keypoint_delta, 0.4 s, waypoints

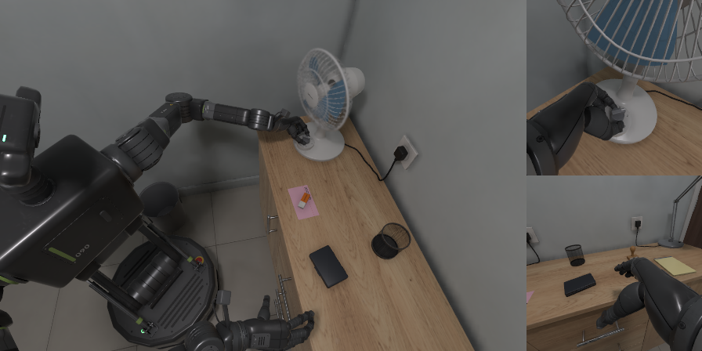R 62 745 107, 45 68 57, 89 -26 -38, 96, tips 15 -12 123, 21 106 124, 4 106 125, -13 107 122, -28 104 102. L 166 796 718, 64 70 -32, -45 0 -89, 14, tips 16 -27 124, 15 -67 125, 6 -44 63, -10 -41 57, -22 -41 51. Camera 845, 0 83 56, 100 0 0

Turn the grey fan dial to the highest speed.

R500501500501499500500501498t500500500i500500500r500500500 L517500525467500470465500438t500486496i502514496m500500500r500498499l500499499
